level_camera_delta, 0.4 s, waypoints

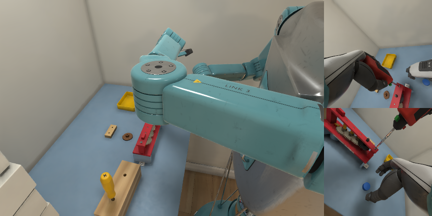R 59 584 698, 0 100 0, -98 0 21, 70, tips 15 4 125, 24 89 125, 7 89 125. L -36 401 652, -2 100 5, 66 5 -75, 36, tips 15 -17 124, 24 -68 125, 6 -68 126. Base. Camera 657, 0 63 77, 100 0 0

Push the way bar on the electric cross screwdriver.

R500500500500500500501t500501500i500500500 L500506500500500500485t502467490i498519494m499519492 B500500500
